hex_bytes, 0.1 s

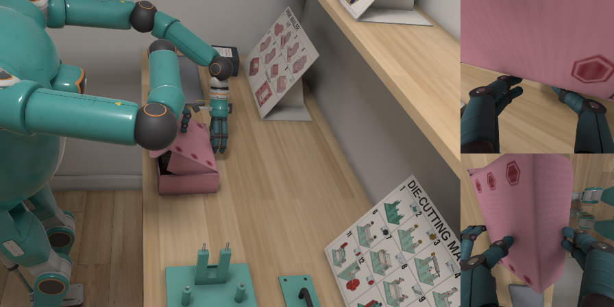R -81 763 1045, 9 100 2, -98 9 -20, 78, tips 0 -47 146, 12 47 147, -12 47 147. L 66 855 1114, 5 91 -42, -20 42 89, 47, tips 0 33 145, 12 -31 147, -12 -31 147. Base. Camera 1723, 8 62 78, 99 -13 0

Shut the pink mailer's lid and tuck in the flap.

7FE7C882D81C8037FF6468008008008008008008007F17F68008008008008008009F8800800800800800800800800800800800800
